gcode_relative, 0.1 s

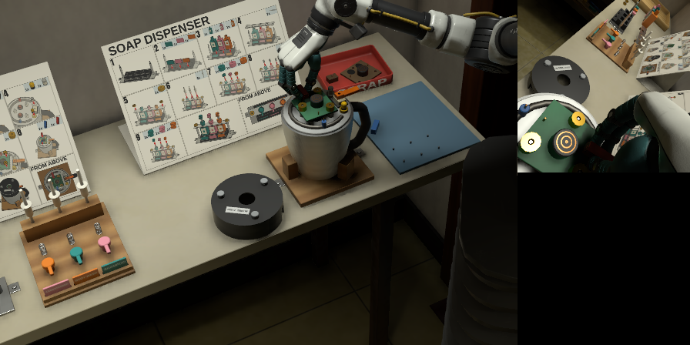R 479 -387 1001, 0 0 -100, 79 61 0, 7, tips 15 35 124, 24 57 125, 7 57 124, -10 43 56, -22 41 51. Base. Camera 202 1001 2150, 19 -69 -70, -98 -20 -7

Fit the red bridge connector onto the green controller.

G91 G1 X0.4 Y-0.2 Z0.9 A0.0 B0.0 C0.0 S0.0
